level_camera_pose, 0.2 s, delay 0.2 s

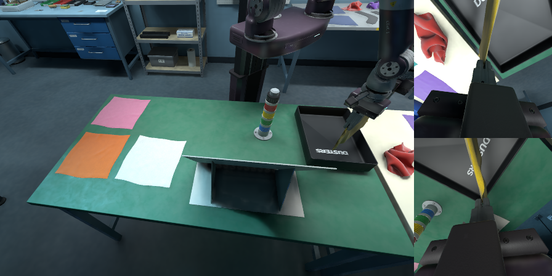R 484 486 460, 1 100 -1, 56 -2 -83, 2. L 656 490 579, 0 100 0, -57 0 82, 2. Base. Camera 1503, -3 76 65, 100 4 0
R621622365501600499556498417002 L664623395500600500443500582002 B500500500

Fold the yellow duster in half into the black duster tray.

R621621365501600499556498417001 L664622395500600500443500582000 B504507505
